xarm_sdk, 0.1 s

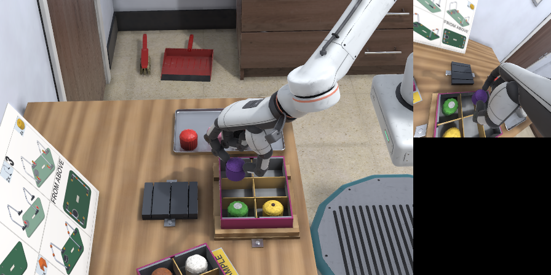R 567 301 93, 7 0 -100, 81 -58 5, 20, tips 24 38 155, 24 95 157, 9 63 92, -14 60 81, -31 59 74. Camera 620 1340 1051, 1 -76 -64, -100 1 -2
arm.set_servo_cartesian([566.8, 301.0, 92.9, 177.1, -2.4, 54.7])
arm.set_gripper_position(124)
arm.move_thumb(23.8, 38.0, 154.6)
arm.move_index(23.9, 95.0, 156.6)
arm.move_middle(9.1, 63.4, 91.8)
arm.move_ring(-14.2, 60.1, 81.1)
arm.move_little(-30.8, 58.9, 74.0)

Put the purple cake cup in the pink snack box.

arm.set_servo_cartesian([565.5, 315.0, 83.2, 177.3, -2.6, 53.0])
arm.set_gripper_position(29)
arm.move_thumb(24.1, 41.9, 153.5)
arm.move_index(24.1, 91.2, 155.3)
arm.move_middle(9.2, 63.0, 92.1)
arm.move_ring(-14.5, 59.6, 81.5)
arm.move_little(-30.0, 58.5, 74.9)
